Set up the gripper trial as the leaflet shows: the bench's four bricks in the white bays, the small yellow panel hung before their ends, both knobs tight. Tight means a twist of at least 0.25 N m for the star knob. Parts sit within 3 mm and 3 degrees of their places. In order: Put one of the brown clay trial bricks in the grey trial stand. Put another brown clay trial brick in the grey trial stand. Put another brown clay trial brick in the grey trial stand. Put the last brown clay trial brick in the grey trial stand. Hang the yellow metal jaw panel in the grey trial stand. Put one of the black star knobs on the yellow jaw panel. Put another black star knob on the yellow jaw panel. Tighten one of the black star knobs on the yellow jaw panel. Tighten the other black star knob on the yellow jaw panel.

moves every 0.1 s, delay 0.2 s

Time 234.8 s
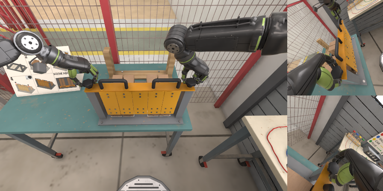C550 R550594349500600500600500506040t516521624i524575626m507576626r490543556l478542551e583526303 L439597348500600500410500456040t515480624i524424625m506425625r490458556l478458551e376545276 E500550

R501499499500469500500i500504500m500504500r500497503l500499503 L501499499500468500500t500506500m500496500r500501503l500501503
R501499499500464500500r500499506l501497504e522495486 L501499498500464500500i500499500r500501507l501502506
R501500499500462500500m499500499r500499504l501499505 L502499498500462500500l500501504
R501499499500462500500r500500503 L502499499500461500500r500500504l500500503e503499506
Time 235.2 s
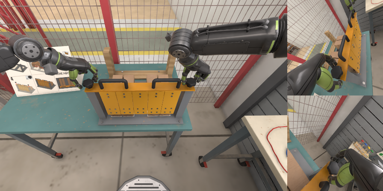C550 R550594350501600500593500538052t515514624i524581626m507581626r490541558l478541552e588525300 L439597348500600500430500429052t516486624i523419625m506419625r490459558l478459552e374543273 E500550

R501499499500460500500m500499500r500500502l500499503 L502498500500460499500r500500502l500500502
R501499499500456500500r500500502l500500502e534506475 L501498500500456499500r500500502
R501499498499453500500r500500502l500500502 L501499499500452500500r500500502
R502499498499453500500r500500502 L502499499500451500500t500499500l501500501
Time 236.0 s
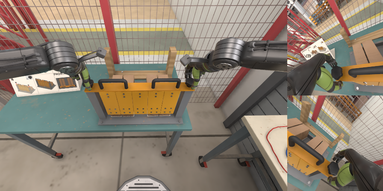C550 R550594350501600500489500599053t515513624i524581626m507581626r490540565l479539559e613530281 L439597348501600501549500413053t515487624i523419625m506419625r490460566l479460559e384540287 E500550

R500499499500465501500e506518499 L500500498499464500500e528493521
R500499500500464500500e504527504 L500500498499463500500e530482518
R501500499500463500500e499532511 L500499499499463500500e531478515
R500500499500467500500e496528512 L500498499500467500500e527480511
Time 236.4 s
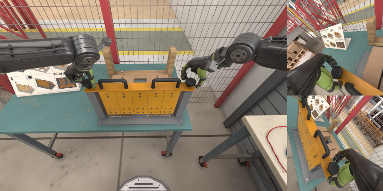C550 R550594350501600500437500577053t515513624i524581626m507581626r490540566l479539559e617535277 L439597348500600501589500454053t515487624i523419625m506419625r490460566l479461560e396537297 E500550

R499499499500481500500 L500498499500481500500t500501500
R499498498500493500500
R499498498
hold
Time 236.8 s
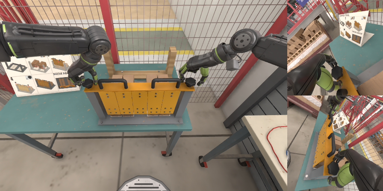C550 R550594350500600500409500542053t515513624i524581626m507581626r490540566l479539559e616545280 L438596348499600500600501498051t515486624i523419625m506419625r490460566l479461560e406529302 E500550

Lt500502500
Rt500503500i500498500m500497500 Lt500499500i500502500m500502500
R500499499500502500500t500507500i500492500m500492500 L500499499500501500500t500494500i501508500m500508500
R500499499500504500500i499497500m500497499 L500499499500503500500i500503500m500502500r500500499l500500499
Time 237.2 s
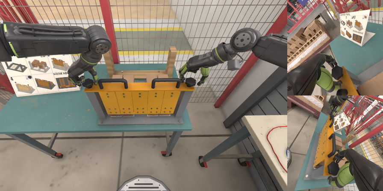C550 R550594350500600500409500542053t515513624i524581626m507581626r490540566l479539559e617545281 L438596348500600500600500497052t515486624i523419625m506419625r490460566l479461560e406529302 E500550

R500499499500509500500i500494500m500494500 L500499499501509500500t501486498i500506499m500505499r500500497l501500498
R499499499500515500500t500504500i500494500m500499500 L500499499501515500500t501481496i499508498m500507498l501500497
R499498498501523500500i500498500m499500500 L499499499500523500500i499509499r500500497e488495491
R500498499501532500500t501505499i499498499m500497499 L499498499500532500500t501483496i499511498m500509498r500500497l501500497
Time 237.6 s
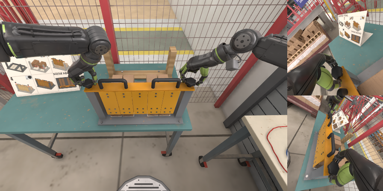C550 R550594350500600500412500548043t515519624i524576626m507576625r490540566l479539559e617545280 L439596348500600500600500491041t516480624i524423625m506424625r490460565l479461559e405529301 E500550

R500498499501537500500t502511498i499495499m500493498r500500497l500500498 L499498499500537501500t501482496r500500497
R499498499500538500500t502515497i499491498m500490497l501500497 L499498499500539501500r500500497l501499498
R499497499501540501500t502516497i499490498r500500497 L500498499501540500500r500500497l500500498e473502477
R499497499501542501500t502518496i498489498m500490497r500500497l501501497 L500498499501542500500
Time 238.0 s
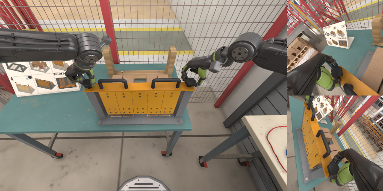C550 R550594350501600500441500581040t515520624i524575626m506575625r490540565l478539559e619542277 L438597348500600500586500449038t516478624i523424625m506426625r490460561l479461555e397528296 E500550

R499497499501547501500r500500497 L500498499500547500500i499510499r500499498l500499498
R498497500501550500500r500500497l500500498 L500498499500549501500e469511467
R499496500501549500500r500500497l500500498 L500498499501548501500
R499496500501546500500 L500498499501545500500t502482496r499499499l500499499
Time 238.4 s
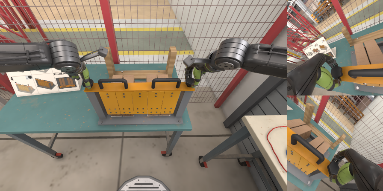C550 R550595349500600500501500600038t514521624i524574625m506575625r490540561l479540555e614539282 L439597348500600499538499407038t515478624i523425625m506426625r490460558l479461553e384531284 E500550

R500496500501542500500e467494527 L500499499500541500500
R500497500501539500500t504518496r500501498l500501498e469494523 L501499499500539500500
R500497499500537500500e469492520 L501498499501537500500r500499499l500499499
R500497499500536500500e468486517 L501498499501536500500t502487498i500508499m500505499
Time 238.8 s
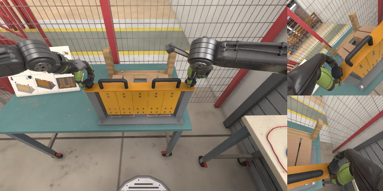C550 R550595350500600500564500577038t513521624i524574625m506575625r491540558l479540553e602537295 L439597348500600499471499404038t515479624i523425625m506426625r490459557l479459552e375535273 E500550

R500497499500536500500r499502499l500501499e467480513 L501498499501536501500i500507499r500499499e500515507
R500497499500537500500e466478511 L501499498501537501500r500499499e503524512
R500497499500531500500e471482508 L501499498500531500500t501485497i499508499m500506499
R500497499500517500500 L501499498500517499500r500499500e504511509
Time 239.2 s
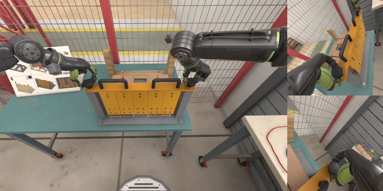C550 R550595350500600500595500532038t514521624i524574625m506575625r490541556l478541551e589531302 L439597348500600500426500433039t516479624i524425625m506426625r490458556l478458551e374540273 E500550

L502499498500506500500t501488498i499508499m500505499
R501497498500501500500
Lt501485497m500506498
Lt501483496i500509498m500507498
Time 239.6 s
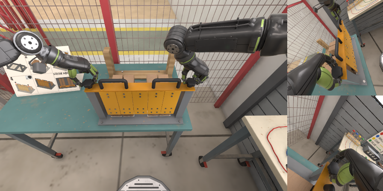C550 R550595349501600500600499504038t514521624i524574626m506575625r490542556l478542551e583527303 L439596348501600500410500457039t516479624i523425626m506426625r490457556l478458551e376545276 E500550

R500497499500499500500t502511498i499494499m500494499 L501499497500499500500t501489498i500505499m500504499
R500497499500498500500t500502500i500499500m500499500 L501499498501497500500t500498500i500501500m500501500
R500497499500494500500t500498500i500502500m500502500 L501499498500494500500t501502500i500498500m500498500
R501498499500488500500t500496500i500503500m500503500 L501499498500488500500t501504500i499496500m500496500
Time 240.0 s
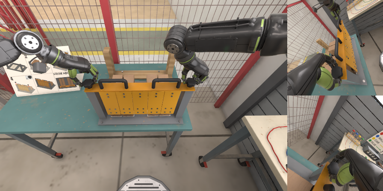C550 R550595349500600500600500504039t515521624i524574626m506575625r490542556l478542551e582527303 L439597348500600500410500457039t515479624i524425625m506426625r490457556l478458551e376545276 E500550

R501499499500480500500t500493500i500506500m500506500r500499501l500499501 L501499499500480500500t501507500i499493500m500494500r500501501l500501501
R501500498500471500500r500497503e516494490 L500499499500471500500t500507500i500496500m500495500r500500503
R501499498500465500500i500503500m500502500r500499506l501498505 L501499499500465500500t500504500r500501504l501502505
R501499498500463500500r500499505l501499504 L502499498500462500500m500499500r500502507l500501504
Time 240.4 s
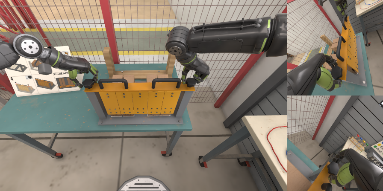C550 R550594350500600500598500522047t514517624i524578626m506579626r490542556l478542551e585526302 L439597348500600500419500441047t515483624i523421626m506422625r490457556l478458551e374544274 E500550

R501499499499461500500l501498504 L502498498500461500500l501501506
R501499499499461500500r500500502l501498503e529501480 L502498500501461499500r500501504
R501499499500458500500r500500502 L502499500501457499500r500500502l501501503
R501500498500454500500r500500502l500500502 L501499500500453499500r500500502
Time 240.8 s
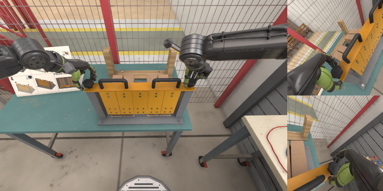C550 R550594350500600500566500575053t515513624i524581626m506581626r490540562l479539556e599525293 L439597348500600500469500405054t515487624i524419626m506419625r490460564l479460557e374541274 E500550

R502500498500452500500r500500502e533512472 L501498499500452500500l500500501
R502500498500453500500r500500502 L502499499499453500500l500500501
R502499499500456500500l500501501 L501499499499455500500
R501500499499460500500 L500500499499458500500
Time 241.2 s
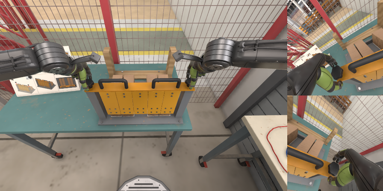C550 R550594350501600500511500599053t515513624i524581626m506581626r490540565l479538558e610528284 L439597348501600501528500404054t515487624i524419626m506419625r490460566l479461559e380539282 E500550

R500500499499463500500 L500500499499462500500e527496525
R500500499499465500500 L500500498499464500500e528493522
R500499499500464500500e504523503 L500499498500464500500e528486518
R501499499500463500500e502532508 L501499499500463500500e531479516
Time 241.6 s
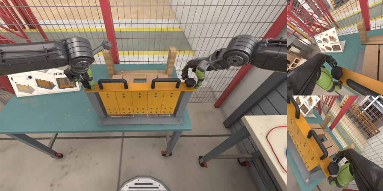C550 R550595350501600500451501587053t515513624i524581626m506581626r490540566l479539559e616533277 L438597348500600500579500439054t515487624i524419626m506419625r490460566l479461560e392538295 E500550

R501500499500464500500e497532512 L501498499500464500500e531479514
R500500499500476501500 L500498499500476500500e520487508
hold
hold
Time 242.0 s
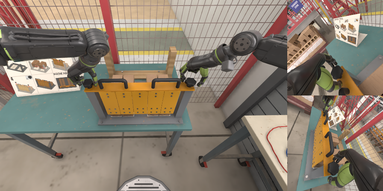C550 R550594350501600500413500550053t515513624i524581626m506581626r490540566l479539559e617544280 L438597348499600501599501489052t514486624i524419626m506419625r490460566l479461560e404530301 E500550

R499498498500500499500 Lt500502500
Lt500502500
Lt500502500
Rt500505500i500495500m500495500 Lt499496500i500505500m500505500
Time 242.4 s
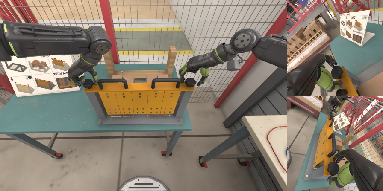C550 R550594350500600500409500542053t515513624i524581626m506581626r490540566l479539559e617545280 L439596348500600501600500497053t516486624i524419626m506419625r490460566l479461560e406529302 E500550

R500499499500502500500t501502500i500498500m500498500 L500500499500502500500t500499500i500502500m500502500
R500499499500504500500t501508499i499496499m500496499r500500499l500500499 L500499499500504500500t500492499i500503499m500504499r500500499l500500499
R499499499501509500500t500504500i500494500m500494500r500501500l501500500 L499499499500509500500t501485498i500507499m500507498r500500497l500500497
R499498499501516500500t500504500m500495500 L499499499500516500500t501479496i499510499m500510498l501500497
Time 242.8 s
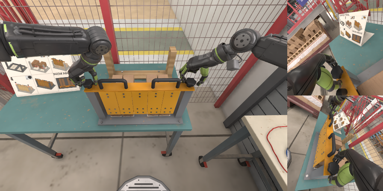C550 R550594350500600500410500544047t515516624i524578626m506578626r490540566l479539559e616545280 L439597348500600500600500495048t515484624i524422626m506422625r490460566l479461560e406529302 E500550

R499498498500525500500t500498500i500501500m500495500r500500501l500500501 L499499499500525500500i499509499r500500497
R499498498500533500500t501506499i499498499m500498499r500500499 L499498499500534500500t501482496i499511498m500509498r500500497l501499497e482495486
R499498498501538500500t502514498i499494499m500494498r500500497l500500498 L499499499501538500500
R499498499501540501500t502520496i499490498m500490496 L499499499501539500500r500500497l500500498
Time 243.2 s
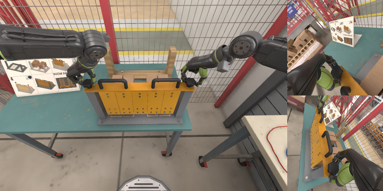C550 R550594350501600500427501568042t515518624i524576626m506575626r490540566l479539559e618544278 L439597348500600500594500466039t516478624i523424625m506425625r490460563l479461557e402528299 E500550

R499498499501541501500r500500497l501501497 L499498499500540501500t501481496r500500497l500500498
R498497500501542500500t502519496i499489498m499488496r500500497l501501497 L499498500500542501500e472505474
R498497500501547500500 L500499500501547500500
R499497500501550501500r500500497l500500498 L500499499501550500500i499509499r500499498l500499498
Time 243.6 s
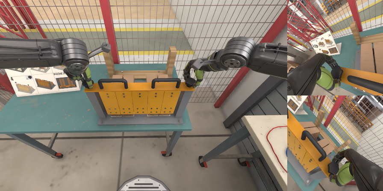C550 R550595350500600500478500598039t514521624i524574625m507575625r490540562l479540557e617540278 L438597348500600499558500419038t515478624i523425625m506426625r490460559l479460553e390529290 E500550

R499497500501548501500l500500498 L499498499501547501500e476511471
R499497500501544500500r500501497l500500498 L500499499501544501500
R500497500501541500500e466493527 L500499499500541500500r499499499l500499499
R500497500500539500500m500489497r500501498l500501498 L500499499500538500500
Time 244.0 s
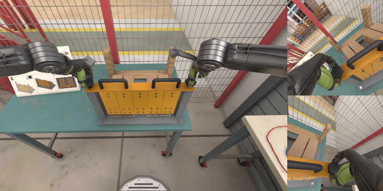C550 R550595350500600500547500588039t514521624i524574625m506574625r490540559l479540554e608538289 L439597348499600500491500400038t515478624i523425625m506426625r491459557l479459551e378533277 E500550

R500497499500537499500e469493520 L500499499501536500500
R500497499500536499500e468484516 L501499500501536500500i499510498r500498499
R500498499500536500500t504520496r499501499l500501499e466478513 L501499499501537500500e501518508
R501498499500537500500e466477511 L501498499501537501500e504525512
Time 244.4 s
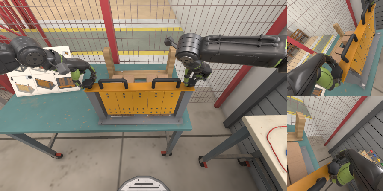C550 R550595350500600500587500549039t513520624i524574625m506574625r490541557l478541552e596536299 L439597348500600500439500421038t515478624i523425625m506426625r490458556l478458551e374536272 E500550

R501497499500529500500e473483507 L501499499501529500500
R501497499500514500500 L501499498500514500500
L502498498500504500500
hold
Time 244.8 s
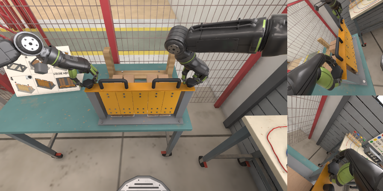C550 R551594350500600500600500505038t514521624i524574625m506574626r490542556l478542551e583527303 L439597348501600500410501456038t516478624i523425625m506426625r490457556l478458550e376544276 E500550

Rt504518496i499491498m500490497r500501499
R500498499500499499500t502509499i499496500m500495499r500501500 L501499498501499500500t501490498i500505499m500504499
R500498499500497499500t499500500i500499500m500499500r500499500 L501499498501497500500t501500500i500501500m500501500
R501498499500492500500t500498500i500502500m500502500r500499500 L500499498500492500500t500502500i500498500m500498500
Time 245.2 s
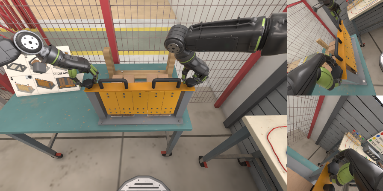C550 R550594350500600500600500504039t514520624i524574625m506575626r490543556l478542551e582527303 L439597348500600500410501457039t515478624i523424625m506426625r490457556l478458550e376544276 E500550

R501498499500487500500t500496500i500504500m500504500 L500499498500487500500t500504500i500496500m500496500
R500499498500479500500t500493500i500507500m500507500r500499502l500499501 L500499499500479500500t501508500i500494500m500494500r500501502l500501501
R500500498500469500500t501494500i500505500m500505500r500499504l501497503 L501499499500469500500t500507500i500495500m500495500r500504503l500502505
R501499498500464500500t501496500m500502499l500499504e523495486 L502499498500464500500i500499500m500498500r500501505l500501504
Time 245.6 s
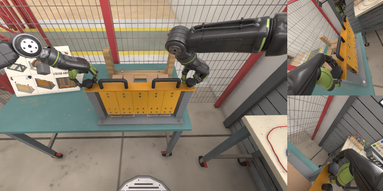C550 R550594350501600500598499519046t514517624i524577626m506578626r490542556l478542551e584526302 L438597348500600500417500444045t515482624i523421625m506422625r490457556l478458550e375544274 E500550

R502499498500462500500t501499500r500499506l500499503 L502498498500462500500t500501500r500501504l501502504
R502499499499462500500l500500502 L502498499500461499500r500500506l501501504e503500506
R501499499499461500500r500500504l500501503 L502499500500460499500l501501504
R500500499500457500500r500500502l500501503 L501499500500457499500r500500504
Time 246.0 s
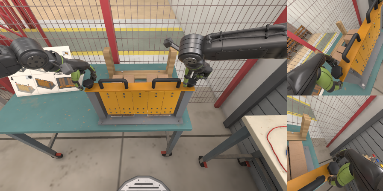C550 R550594350500600500574499568054t515512624i524581626m506581625r490540562l478540555e594525297 L438597348500600500458500409054t515487624i523419625m506419625r490459561l478461556e374541272 E500550

R501500499500453500500r500500502l501500502e534510472 L501499500500453500500e519491528
R502499498500453500500 L502499499500452500500l500500501
R502499498500455500500l501499501 L502498499500454500500
R502500498499457500500 L501499499500456500500e529492532
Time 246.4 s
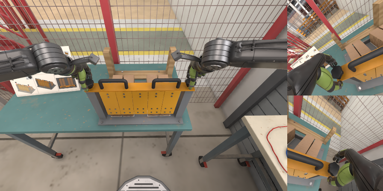C550 R550594350501600500507500600054t515512624i524581626m506581625r490540565l479540558e611529283 L438597348501600500532500405053t515487624i524419625m506419625r490460566l479461559e381539283 E500550

R501500499499459500500 L500499499499459500500
R500500500499463501500l500500501 L500499499499462500500
R500499500500465501500 L500500498499463500500e528493522
R500499499500464500500e503524504 L500500498499463500500e529483518
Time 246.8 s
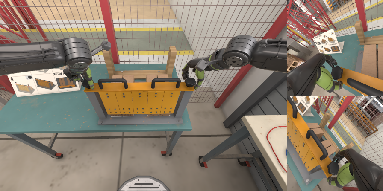C550 R550595350501600500448501586054t515512624i524581626m506581625r490540566l479539559e617533277 L438597348500600501581500441053t515487624i524419625m506419625r490460566l479461560e392537295 E500550

R500499499500462500500e500533510 L500499499499463499500e532478516
R501500499499465500500e496530513 L500498499500466499500e528480512
R500500499500479500500 L500498499500480500500
L500499499500493500500t500501500
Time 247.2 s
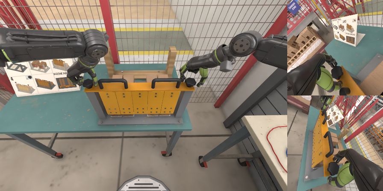C550 R550594350500600500415500552054t515512624i524581626m506581625r490540566l479540560e617542279 L438597348500600500599500486053t515487624i524419625m506419625r490460566l479461560e402532300 E500550

L499500498500499500500
Lt500502500
hold
R500499499t500501500i500499500m500499500 Lt500499500i500501500m500501500
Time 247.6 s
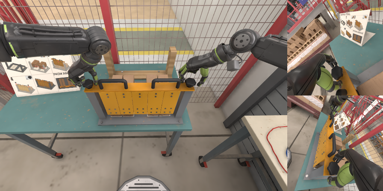C550 R550595350500600500409500542054t515512624i524581626m506581625r490540566l479540560e616546281 L438597348500600501600500498052t515486624i524419625m506419625r490460566l479461560e406529302 E500550

R500499499500501500500t500512500i500488500m500489500 L500499499500501500500t500490500i500511500m500511500
R500499499500503500500t500506500i499497500m500498500 L500499499500503500500t500495500i500503500m500502500
R500498499500508500500t500504500i500496500m500496500 L499499499500508500500t500487498i500506499m500505499r500500497l501499498
R499498499500514500500t500502499i499496499m500498499 L499499499500514500500t501483496i499508498m500506497e495495495
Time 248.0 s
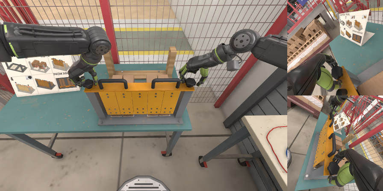C550 R550595350500600500410500543043t515518625i524575626m506576625r490540566l479540560e616546281 L438597348500600500600500496043t515482624i524424625m506425625r490460566l479461560e406529302 E500550

R499498499501522500500t501511498i499491499m500493499r500501498l500500498 L499499499500523500500t501483496i499509499m500508498r500500497l501500497
R499498499501531500500t501518496i499489498m500490498r500500497 L499498499501532501500t501482496i499511498m500509498r500500497l500500497
R499498499501537500500t502519496i499489498r500500497l501500497 L499498499501536501500
R499498498501539500500t502519496i499488498m499489497r500500497 L499498499500538500500r500500497l500500498
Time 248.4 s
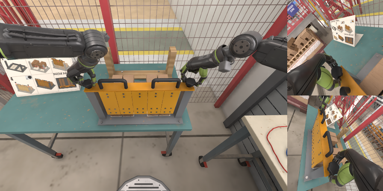C550 R550595350500600500424500565040t515520624i524574626m506575625r490540565l478540559e618544278 L438597348500600500595500469039t515478624i523424625m506425624r490460563l479461557e402527299 E500550

R499497499501540501500r500500497l501501498 L499498499500540500500r500500497l500499498e473501477
R499497499501542501500r500500497l500500498 L499498499501542500500l500499498
R499497499501546501500r500500497l500500498 L499498499501546500500t501481496r500499497l500499498
R499497499500550500500 L499498499500550501500e469512467
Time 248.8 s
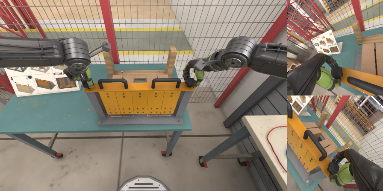C550 R550595350500600500473500596038t515520624i524573626m506574625r490540561l479540556e618541278 L438597348500600500562500422038t515479624i523425625m506426625r490460559l479460554e391528291 E500550

R499497500500548500500r500501497l500501498 L500498499501548501500
R499497500501545500500e468491530 L500498499501544500500r499499499l500499499
R499497499501541500500 L500498499500540500500t501482496i499510499m500507498
R500497499500538500500t503520496m500490497r500501499l500501498 L500498499500538500500t501483496r499499499l500499499
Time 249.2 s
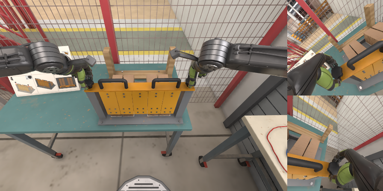C550 R550595350500600500542500591038t514520624i524573626m506574625r490540558l478541553e609538288 L439597348500600500496500400038t515479624i523425625m506426625r490459557l478459552e379532278 E500550

R500497499500537500500e470496521 L500498499501537500500t501482496m500508498r500499499
R500497499500536500500e469486517 L500498499501536500500
R500497499500537500500r499501499e466479514 L500498499501536501500e499517506
R500497498500537500500e466477512 L501498498501537501500t500488498i500508499m500505499r500499500e503525510
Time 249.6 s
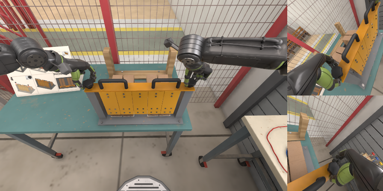C550 R550595350500600500584500554038t514520624i524573626m506574625r490541557l478542551e597537298 L438597348500600499443499418038t516479624i523425626m506426625r490458556l478458551e374536272 E500550

R500497498500533500500e469480509 L501499498501534500500t499486497i500509498m500506498e505524514
R500497498500520500500 L501499498500521500500t499485497m500507498
L501498497500507500500
R500497498500501500500 Lt499484496i499510498
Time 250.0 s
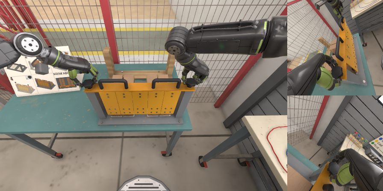C550 R550595349500600500600500507038t514521624i524573626m506574626r490542556l478542551e584528303 L439597348500600500411500455039t516479624i524425625m506426625r490457556l478458551e375545275 E500550

Rt504519495r500501500 Lt500482495i499511498m500508497
Rt503513497i499492498m500492498 Lt501487497i499507499m500506498
R500497499500498500500t501504500i500498500m500498500r500500499 L500498498500498500500t501496500i500502500m500502500
R500497499500495500500t499499500i500501500m500501500r500499500 L500499499500495500500t501502500i500499500m500499500
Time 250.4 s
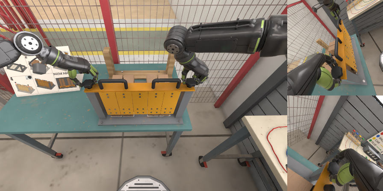C550 R550595349500600500600500504038t515521624i524573626m506574626r490543556l478542551e583527303 L438597348500600500409500458038t515479624i524425625m506426625r490457556l478458551e375546276 E500550

R500498499500489500500t499497500i500503500m500503500 L501499499500489500500t501504500i500497500m500497500
R500499499500482500500t499495500i500506500m500505500 L501499499500482500500t501507500i500495500m500495500
R501499498500473500500t500492500i499508499m500508499r500500503l500499501e514494491 L500499499500473500500t500507500i500494500m500494500r500500503l500500503
R501499498500466500500t501495500i499505499m500505499r500499504l501498505 L500499499500466500500t500505500i500498500m500497500r500502506l501502505
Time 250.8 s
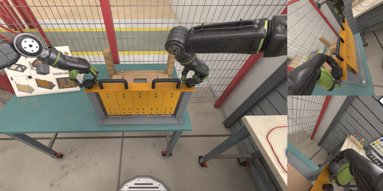C550 R550595350500600500599500516044t514518624i524576626m506577626r490542556l478542551e584527303 L439597348500600500415500447044t515482624i524422625m506423625r490457556l478458551e375545275 E500550

R502499499500462500500i499501500m500501500r500499507l500498504 L502498498500462500500t500502500r500504505l501503504
R502500499500461499500i500499500m500498500l501498504 L503498498500461500500r500502505l501502504
R502500499500461499500r500500504l501498503e528501481 L502499499500461500500r500499503l500501504
R501499499499459500500r500500502 L501499500501459499500r500499503l500500503
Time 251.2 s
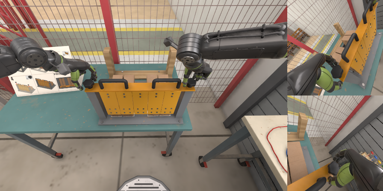C550 R550595350501600500573499569054t515512624i523582626m506582626r490541563l478539555e596526296 L438597348500600500459499409054t515488624i524419625m506419625r490460562l479461556e374543273 E500550

R500499498499455500500r500500502l500500502 L501499500501454499500r500500502
R501499498500452500500e534511471 L502499499500451499500
R502499498500454500500r500500501 L502498499500453500500r500501501
R502499498499456500500l500501501 L501499499499454500500
